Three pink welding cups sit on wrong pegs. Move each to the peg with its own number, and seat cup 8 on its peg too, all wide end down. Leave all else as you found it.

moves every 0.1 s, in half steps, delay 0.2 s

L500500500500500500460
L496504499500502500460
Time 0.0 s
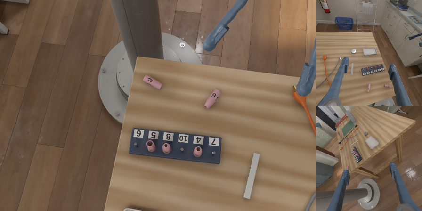C571 R412630276574566485452536420124e331609360 L528607299460563434413496549124e616607381

L491512497501508499460
L480528495501518496460
L467544491503528491460
L454558487501538490460
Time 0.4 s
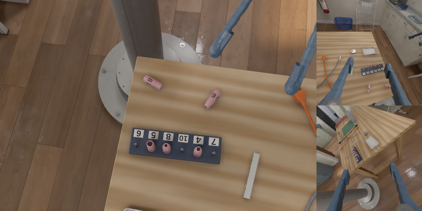C571 R412630276574566485452536420124e331609360 L527608299459563435414496551086e616607380

L447568483502544489460
L443574485504548487460
L441576484504550487477
L440578485504552487500
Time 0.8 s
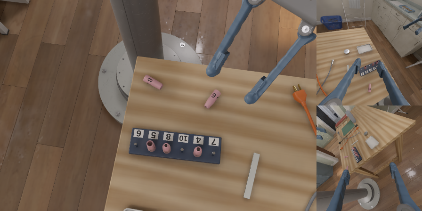C571 R412630276574566485451536420124e331609360 L520617297450567445426500567039e613611377

L441578487504552487500
L441576487504550487500
L443576485504550487500
L443576485504550487500
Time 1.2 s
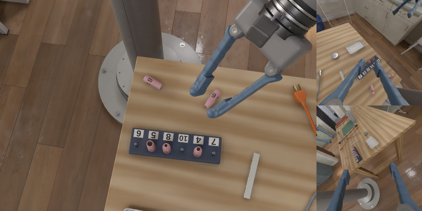C571 R412630276574566485451536420124e331609360 L511629294442571461447503585029e608617369

L443578485504550487500
L443578485504550487500
L443578485504550487500
L446576485504550487500
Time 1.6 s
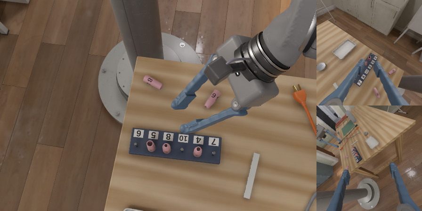C571 R412630276574566485451536420124e331609360 L502641292439576479472503596029e601621359

L446576485504550487500
L446574485502550486500
L447572486501548487500
L456562489501540490500
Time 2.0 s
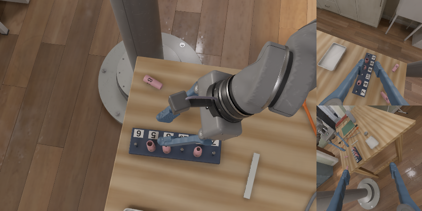C571 R412630276574566485451536420124e331609360 L493653289441581498499502600029e592622348

L467546491501530493500
L481530494500520494500
L490516496
L496506499500504497500
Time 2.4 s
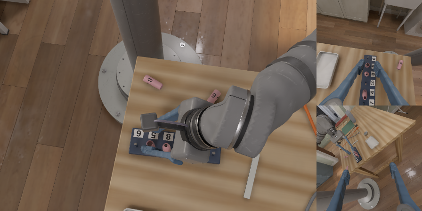C571 R412630276574566485451536420124e331609360 L487662287446584511521500598029e582621338

L499502499
hold
hold
hold
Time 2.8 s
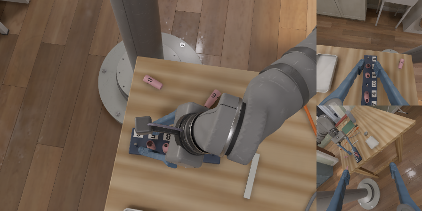C571 R412630276574566485452536420124e331609360 L486664287448584513524500597029e579621336

L500508500
L499518501
L499534501e495524509
L497546500
L499546499
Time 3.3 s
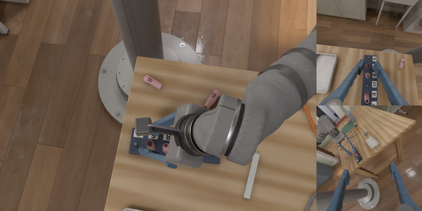C571 R412630276574566485452536420124e331609360 L486665287448584513524500597029e579621337

L500540500
hold
hold
L500504500
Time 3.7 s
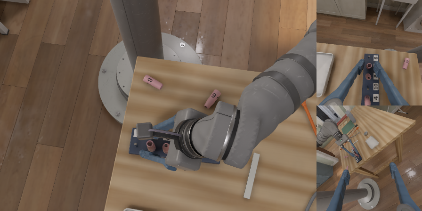C571 R412630276574566485452536420124e331609360 L486672287448584513524500597029e578625338

hold
hold
L500500500500500500481
hold
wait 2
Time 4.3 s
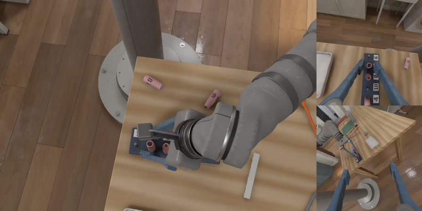C571 R412630276574566485452536420124e331609360 L486673287448584513524500597029e578626338

hold
hold
L500500500500500500495
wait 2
L500490500
L500476500
L500454500
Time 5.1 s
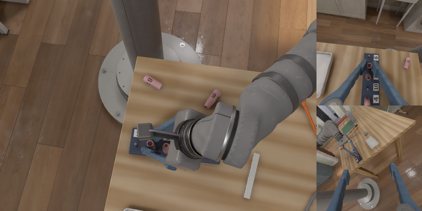C571 R412630276574566485452536420124e331609360 L486673287448584513524500597014e578626338

L501436499
L513424498
L528422496500498500500
L559434492501496501500
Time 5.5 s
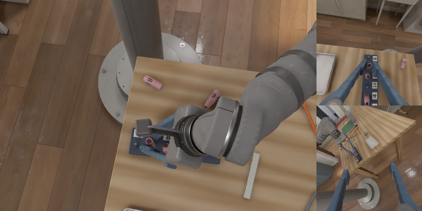C571 R412630276574566485452536420124e331609360 L486666287448584513523500597014e579623337

L592452487501492501500
L617476483501490501500
L627494481500488500500
L623510483500490500500e558490552
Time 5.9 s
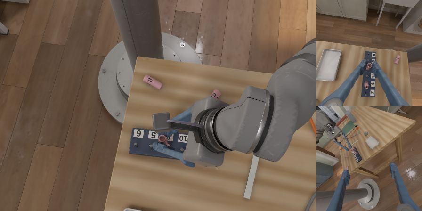C571 R412630276574566485452536420124e331609360 L495656286447584511521500598014e584617338

L608520486500490500500
L583522490
L558520494
L532512495
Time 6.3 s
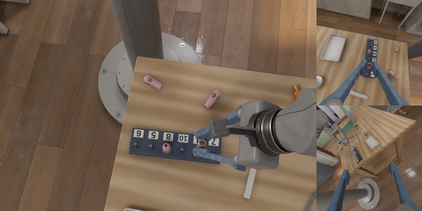C571 R412630276574565484452536420124e331609360 L514657283446584508515500599014e594615346

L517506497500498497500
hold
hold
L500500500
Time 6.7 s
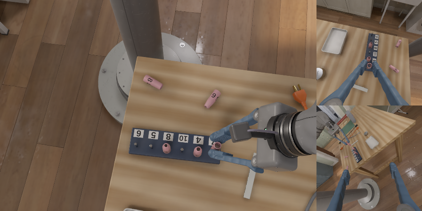C571 R412630276574566485452536420124e331609360 L519659283446584508514500599014e596615349

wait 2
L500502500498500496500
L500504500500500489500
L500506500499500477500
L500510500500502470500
